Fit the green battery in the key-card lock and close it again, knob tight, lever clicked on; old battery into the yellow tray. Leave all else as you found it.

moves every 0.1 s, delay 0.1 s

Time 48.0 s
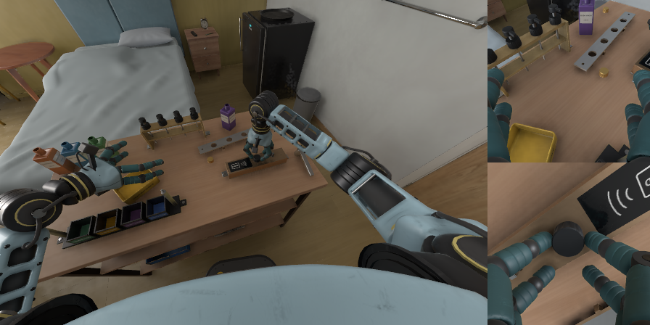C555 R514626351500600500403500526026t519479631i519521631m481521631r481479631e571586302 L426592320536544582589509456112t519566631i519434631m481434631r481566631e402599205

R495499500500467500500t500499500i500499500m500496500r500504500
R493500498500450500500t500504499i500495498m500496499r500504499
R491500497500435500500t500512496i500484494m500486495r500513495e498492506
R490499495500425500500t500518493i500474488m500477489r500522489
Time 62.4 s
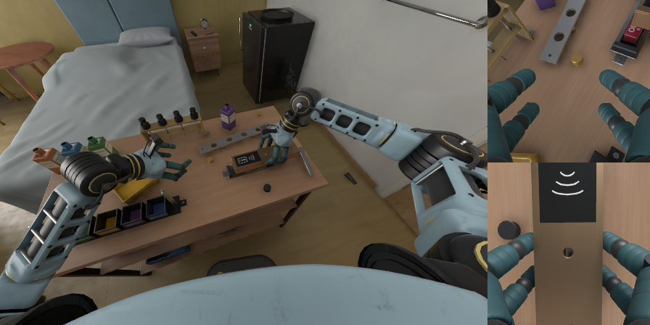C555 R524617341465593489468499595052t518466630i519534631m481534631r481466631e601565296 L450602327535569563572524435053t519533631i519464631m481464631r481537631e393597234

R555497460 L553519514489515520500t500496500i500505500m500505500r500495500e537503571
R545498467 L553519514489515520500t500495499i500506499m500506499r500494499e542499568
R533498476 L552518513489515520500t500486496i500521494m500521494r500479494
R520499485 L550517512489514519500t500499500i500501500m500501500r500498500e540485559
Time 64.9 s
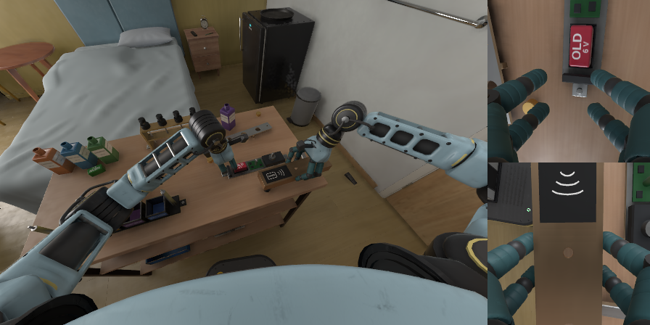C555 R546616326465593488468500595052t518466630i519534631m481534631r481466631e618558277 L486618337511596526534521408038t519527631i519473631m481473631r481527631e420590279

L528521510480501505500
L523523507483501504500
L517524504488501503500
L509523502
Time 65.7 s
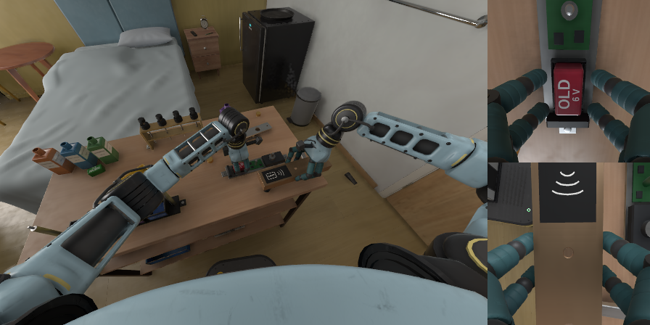C555 R546615326464593488468500595052t518466630i519534631m481534631r481466631e618558277 L496632340505600501532500405038t519527631i519473631m481473631r481527631e438585286

hold
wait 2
Lt500495500i500505500m500505500r500495500
hold
Lt500495500i500505500m500505500r500495500
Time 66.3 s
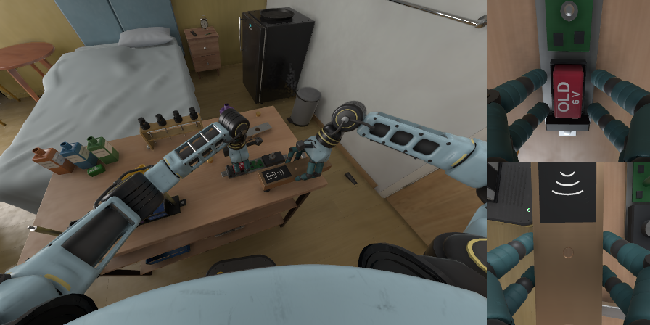C555 R546616326464593488468500595052t518466630i519534631m481534631r481466631e618558277 L496632340505600501532500405037t519526631i519473631m481473631r481527631e438585286

Lt500495500i500505500m500505500r500495500
Lt500495500i500505500m500505500r500495500
Lt500495500i500505500m500505500r500495500
Lt500500499i500501500m500500499r500498500
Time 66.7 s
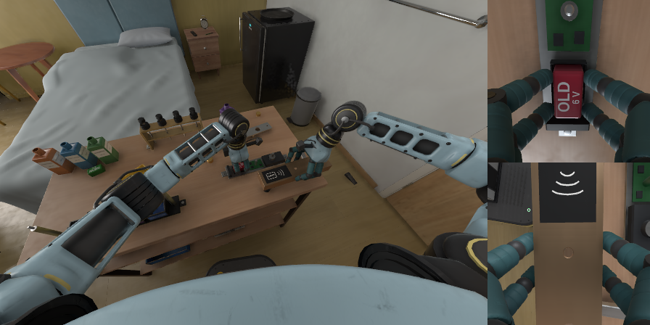C555 R546616326464593488468500595052t518466630i519534631m481534631r481466631e618558277 L496632340505600501532500405025t519520631i519479631m481479631r481520631e438585286

Lt500489495i500518493m500518493r500483493
Lt500478489i500534482m500534482r500467482
Lt500470484i500544470m500544471r500457471
L499496499
L499492499i500542471m500542472r500459472
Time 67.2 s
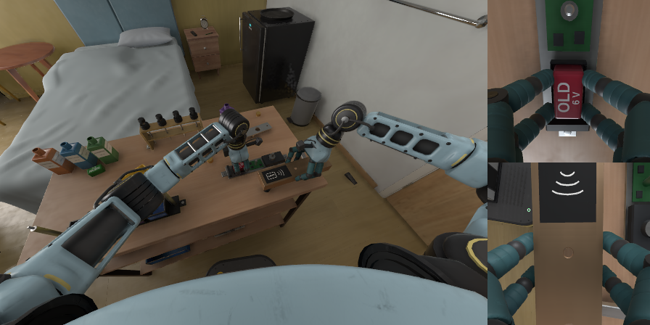C555 R546616326464593488468500595052t518466630i519534631m481534631r481466631e618558277 L496632340505600501532500405020t519518630i519481631m481481631r481518631e438585286

L499486499
L499479499e502496503
L499476499
L499478499
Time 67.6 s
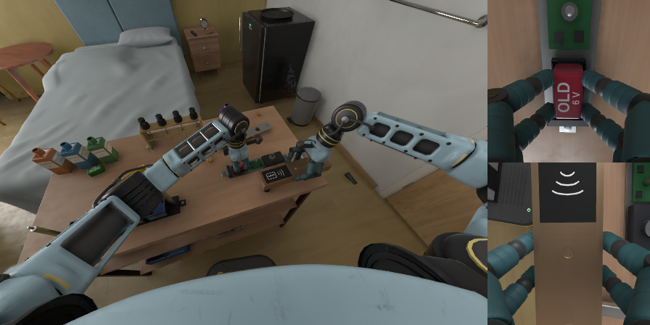C555 R546615326464593488468500595052t518466630i519534631m481534631r481466631e618558277 L496629340505600501532500405020t519517630i519481631m481481631r481517631e438585286

L499483499
hold
hold
hold
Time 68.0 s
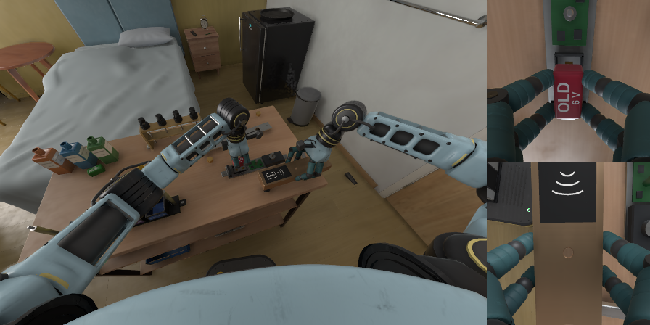C555 R546615326464593488468500595052t518466630i519534631m481534631r481466631e618558277 L496624340505600502532500405020t519517630i519481631m481481631r481517631e438583288

hold
hold
L492498497501496499500e490499499
L484495496503490498500e478500497
L470492493505482496500
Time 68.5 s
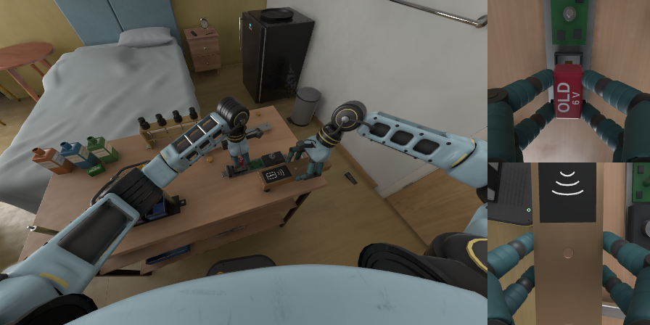C555 R546615326464593488468500595052t518466630i519534631m481534631r481466631e618558277 L495623340505600502533500406020t519517630i519481631m481481631r481517631e438583288

L458490490507474495500
L446488488509467494500
L438488486510462493500t500472486e438510471
L434489485511459493500e436507465
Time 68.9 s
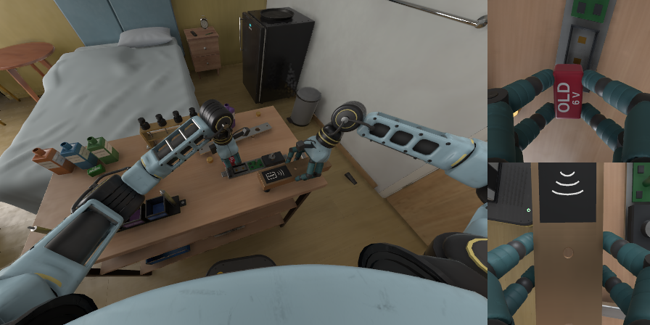C555 R546616326464593488468500595052t518466630i519534631m481534631r481466631e618558277 L485621338508599510554504416020t519517630i519481631m481481631r481517631e425586283

L432491484511457493500e440506460
L431494484511457493500e446506455
L431496484510457493500e452505452
L430498485508457493500
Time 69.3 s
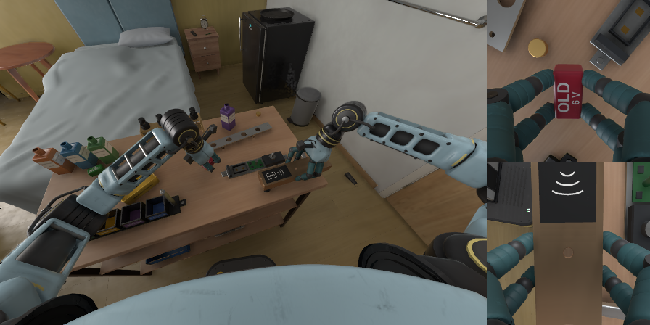C555 R546615326464593488468500595052t518466630i519534631m481534631r481466631e618558277 L465618334508596525585507447020t519517630i519481631m481481631r481517631e406588272

L430499485506456493500
L429500485503456493500
L429500486500456493500
L429500486498457493500e476491465
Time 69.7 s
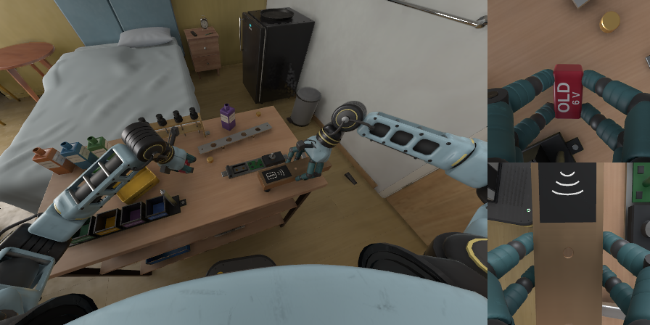C555 R546616326464593488468500595052t518466630i519534631m481534631r481466631e618558277 L444617330502594535600501491020t519517630i519481631m481481631r481517631e393588257

L429500486496457493500
L429500486495457493500
L430500486495458493500
L435500487496460493500
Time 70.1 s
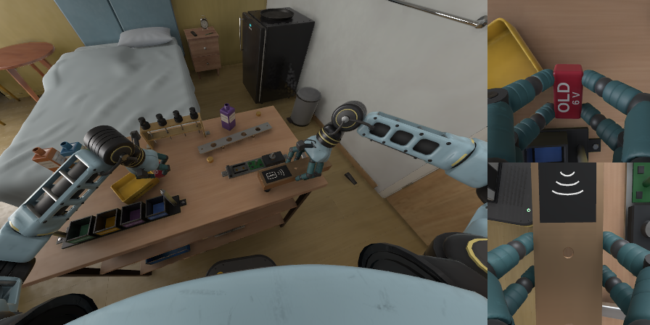C555 R546615326464593488468500595052t518466630i519534631m481534631r481466631e618558277 L422617326495595531593494535020t519517630i519481631m481481631r481517631e386585246

L442500488496464494500
L454500491497472495500
L466500493498479497500e497496491
L480499495499488498500
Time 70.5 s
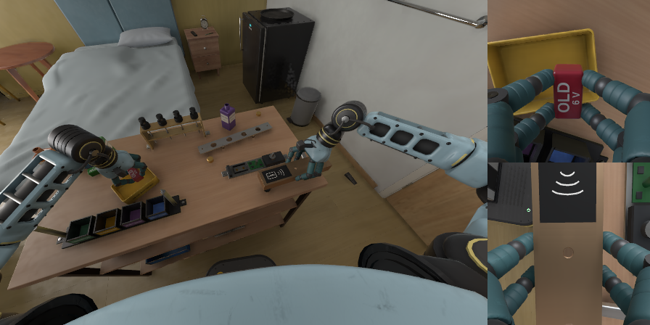C555 R546615326464593488468500595052t518466630i519534631m481534631r481466631e618558277 L404618323491597524572490569020t519517630i519481631m481481631r481517631e382581240

Ri499467490m499466489r499533490 L490499497
hold
hold
hold
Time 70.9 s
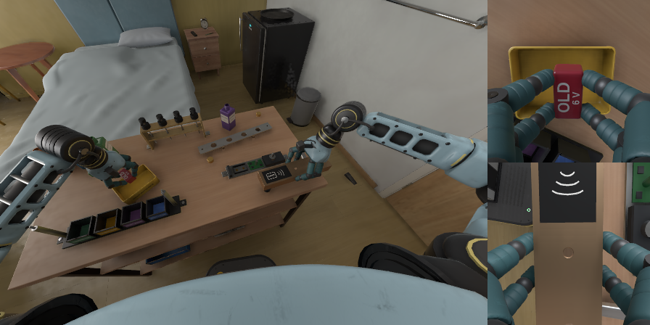C555 R546616326465593488468500595052t518466630i519534631m481534631r481466631e618558277 L399618322490597522564489576020t519517630i519481631m481481631r481517631e381580238

hold
Ri499467490m499466489r499533490
Ri499467490m499466489r499533490
Ri499467490m499466489r499533490 L501499499
Ri499467490m499466489r499533490 Lt500473487
Ri499467490m499466489r499533490
Ri499467490m499466489r499533490
Ri499467490m499466489r499533490
Ri499467489m499466488r499533490
Ri499467489m499466488r499533490
Ri499467490m499466489r499533490 L500501498
Ri499467490m499467489r499533490 L501505498497499499500
Ri499467490m499466489r499533490 L501510498494499498500
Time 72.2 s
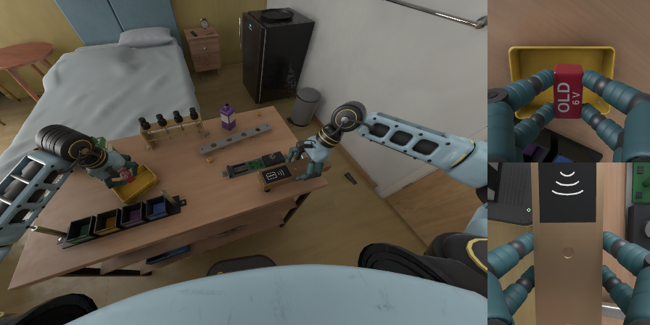C555 R546616326465593488468500595052t518466630i519534631m481534631r481466631e618558277 L399618322490597522564489576020t519518630i519481631m481481631r481517631e381581238

Ri499467489m499466489r499533490 L501518499489499496500
Ri499467489m499466489r499533490 L501524499486500495500
Ri499467490m499466489r499533490 L500528500486500495500
Ri499467490m499466489r499533490 L500528499488500495500
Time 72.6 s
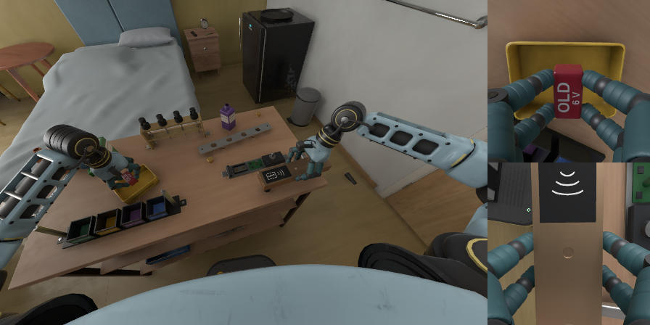C555 R546616326465593488468500595052t518466630i519534631m481534631r481466631e618558277 L399623321493599513563494577020t519518630i519481631m481481631r481517631e383583241

Ri499467490m499466489r499533490 L500526499492500497500
Ri499467489m499466488r499533490 L501521498495500498500
Ri499467489m499466488r499533490 L500514499
Ri499467489m499466488r499533490
